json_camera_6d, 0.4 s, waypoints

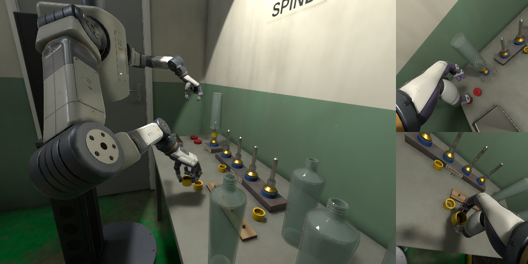R -41 178 683, -2 95 30, 99 -2 15, 30, tips 15 23 124, 24 68 125, 6 68 125, -10 40 59, -21 39 54. L -31 -202 1085, -4 95 30, -99 0 -15, 44, tips 16 -17 124, 24 -76 125, 6 -77 125, -10 -40 66, -21 -39 59. Base. Camera 1166, 4 -95 -30
{"right": {"position": [-0.041, 0.178, 0.683], "rotation": [-0.149, -0.301, 0.942, 0.989, -0.023, 0.148], "gripper": 0.030, "thumb": [0.015, 0.023, 0.124], "index": [0.024, 0.068, 0.125], "middle": [0.006, 0.068, 0.125], "ring": [-0.010, 0.040, 0.059], "little": [-0.021, 0.039, 0.054]}, "left": {"position": [-0.031, -0.202, 1.085], "rotation": [0.143, 0.303, -0.942, -0.989, 0.003, -0.149], "gripper": 0.044, "thumb": [0.016, -0.017, 0.124], "index": [0.024, -0.076, 0.125], "middle": [0.006, -0.077, 0.125], "ring": [-0.010, -0.040, 0.066], "little": [-0.021, -0.039, 0.059]}, "base": [0.000, 0.000, 0.000]}

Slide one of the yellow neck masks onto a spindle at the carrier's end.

{"right": {"position": [0.018, 0.108, 0.751], "rotation": [-0.149, -0.309, 0.940, 0.989, -0.024, 0.148], "gripper": 0.016, "thumb": [0.017, 0.040, 0.120], "index": [0.023, 0.060, 0.124], "middle": [0.006, 0.059, 0.122], "ring": [-0.010, 0.040, 0.058], "little": [-0.021, 0.039, 0.054]}, "left": {"position": [-0.031, -0.202, 1.085], "rotation": [0.132, 0.302, -0.944, -0.991, 0.006, -0.136], "gripper": 0.044, "thumb": [0.015, -0.017, 0.124], "index": [0.024, -0.076, 0.125], "middle": [0.006, -0.077, 0.125], "ring": [-0.010, -0.040, 0.066], "little": [-0.021, -0.039, 0.060]}, "base": [0.000, 0.000, 0.000]}
